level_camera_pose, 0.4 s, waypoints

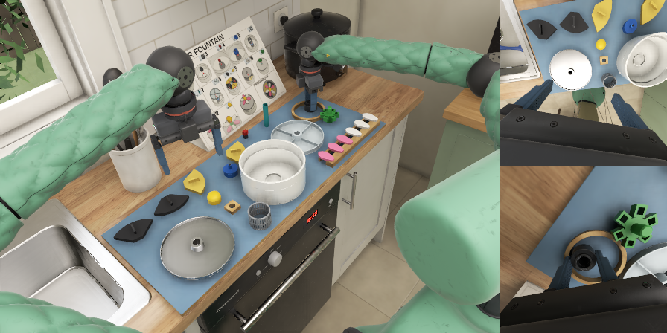R 134 761 1153, 0 100 1, 21 1 -98, 43. L -177 541 643, 0 100 0, 91 0 42, 110. Camera 799, -6 67 74, 100 10 0
R534690538500600501521501402043 L456635411500600500591500542110

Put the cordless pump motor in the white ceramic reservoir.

R531681531500600500521500402033
